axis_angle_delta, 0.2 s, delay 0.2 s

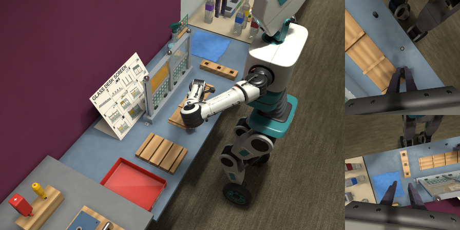R 440 -289 1119, 0 0 -100, 34 94 0, 39. L 322 227 781, 0 -1 -100, -86 50 -1, 15. Base. Camera -97 1227 2108, 32 -56 -77, -87 -49 -1

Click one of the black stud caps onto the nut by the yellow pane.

right position: 0.0 0.0 0.0
left position: 4.4 1.6 8.5; rotation: 0.45 0.89 -0.04 0.3; gripper: 0.1
base: 0.0 0.0 0.0
